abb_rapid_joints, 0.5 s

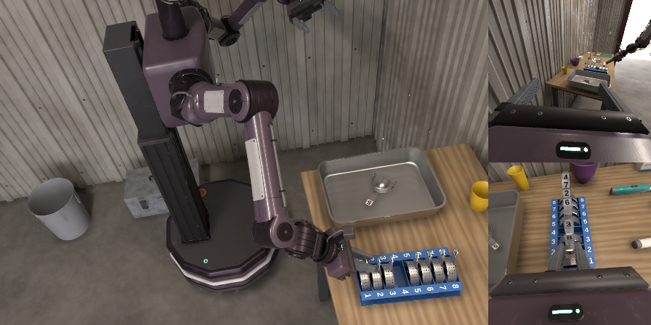R joints 135 39 113 83 67 -2 -30, 440 -674 114, 74 -4 -67, -6 -100 0, 19. L joints 24 39 5 119 -65 13 -121, 504 103 286, 39 -92 -7, -92 -39 -8, 110. Torso joints 667. Camera 231 -1191 1140, -4 66 -75, 98 -11 -14
T_ROB_R: MoveAbsJ [134.7,38.7,113.3,83.1,66.6,-1.7,-30.3], vmax, fine, tool0;
T_ROB_R: g_MoveTo 18.9;
T_ROB_L: MoveAbsJ [24.0,38.6,4.8,118.7,-64.7,12.9,-120.9], vmax, fine, tool0;
T_ROB_L: g_MoveTo 110.0;
Set_torso [667.1];

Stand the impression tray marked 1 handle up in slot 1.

T_ROB_R: MoveAbsJ [134.8,38.6,113.1,83.3,66.7,-1.6,-30.4], vmax, fine, tool0;
T_ROB_R: g_MoveTo 43.9;
